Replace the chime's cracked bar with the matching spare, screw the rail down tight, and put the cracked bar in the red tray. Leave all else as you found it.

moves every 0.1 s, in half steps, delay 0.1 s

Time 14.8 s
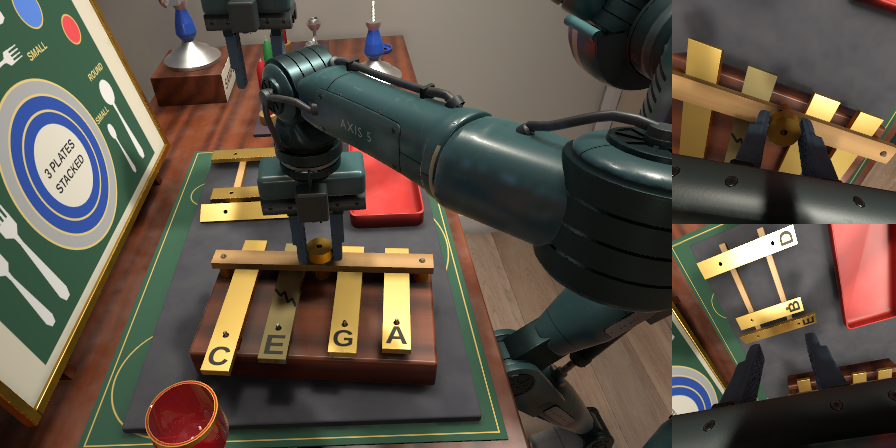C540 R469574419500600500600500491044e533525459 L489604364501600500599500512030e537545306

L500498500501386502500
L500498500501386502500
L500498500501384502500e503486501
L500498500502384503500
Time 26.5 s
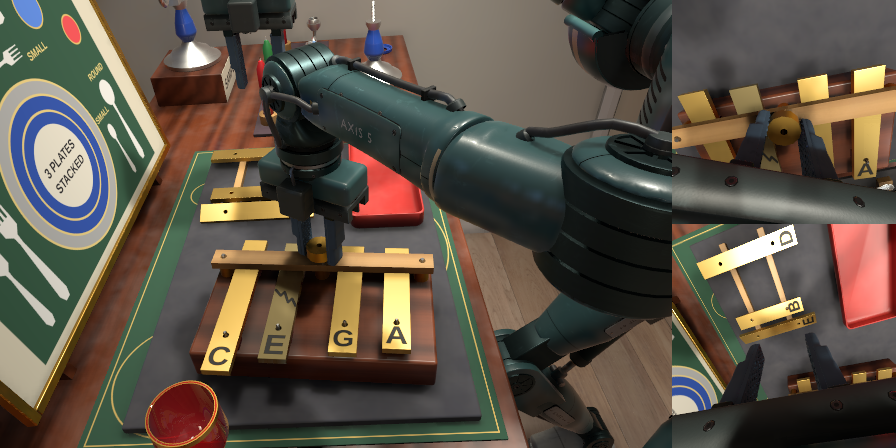C540 R469574419500600500600500491044e533525459 L489603363500600500591500458030e537545306

L500500500501390502500e502492499
L500500500501390502500
L500500500501392502500e503486501
L500500500501390502500
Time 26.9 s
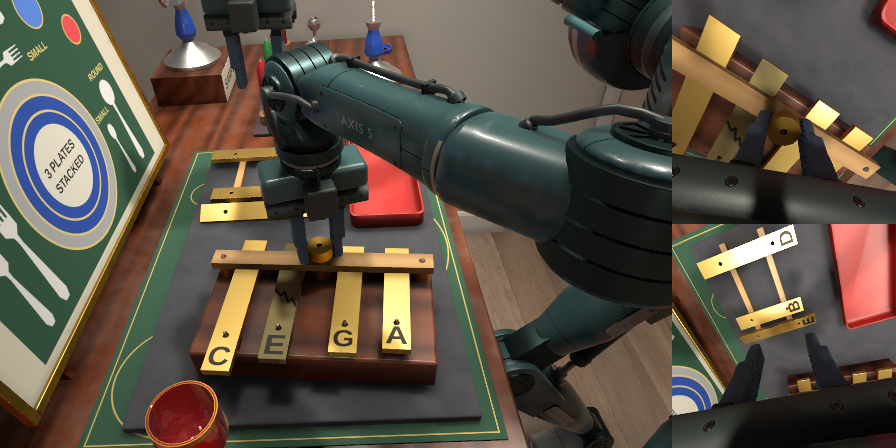C540 R469574419500600500600500491044e533525459 L489603363500600499594500535030e537544306

L500500500501390502500
L500500500501390502500e503490498
L500500500501390502500
L500500500501390502500
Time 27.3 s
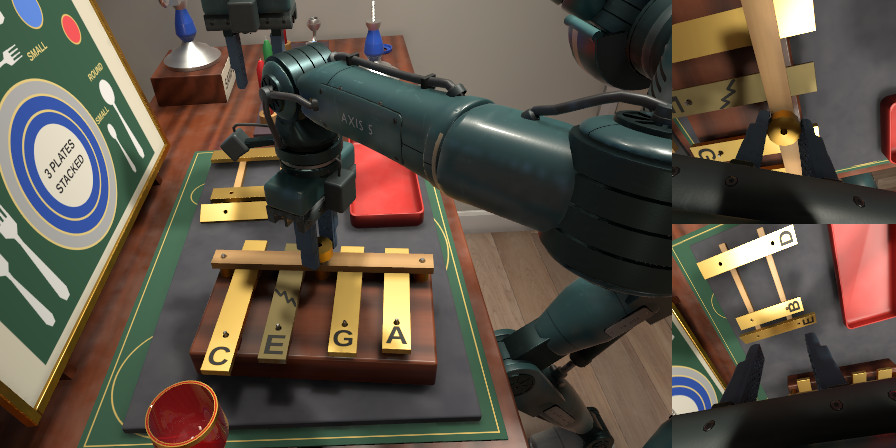C540 R470574419500600500600500491044e533525459 L489603363500600500542500591030e538542307

L500500500501392502500e503488501
L500500500501392502500
L500500500501390502500
L500500500503390501500e502486503
